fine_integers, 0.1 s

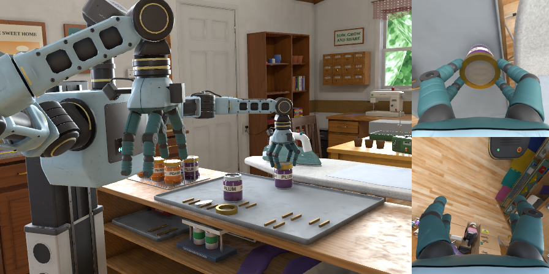R 366 -334 315, 0 0 -100, 0 100 0, 112, tips 19 -66 131, 19 66 131, -19 66 131, -19 -66 131. L 393 650 104, 1 0 -100, 65 76 1, 54, tips 19 35 130, 19 -36 131, -19 -36 131, -19 35 131. Base. Camera 685 -939 445, -35 92 -14, 94 35 -4
36612,-33354,31453,-1,31395,57,11170,1857,-6588,13114,1857,6575,13119,-1857,6573,13120,-1857,-6573,13120,39329,65005,10392,10931,29395,70,5427,1920,3461,12994,1857,-3587,13084,-1857,-3645,13069,-1857,3492,13057,0,0,0

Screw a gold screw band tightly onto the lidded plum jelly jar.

36775,-33144,31465,1,31418,37,11170,1857,-6583,13117,1857,6567,13123,-1857,6567,13123,-1857,-6567,13123,39458,65129,10203,10358,29605,61,3959,1864,623,12198,1857,575,11530,-1857,591,11497,-1857,-664,11497,0,-4,-1
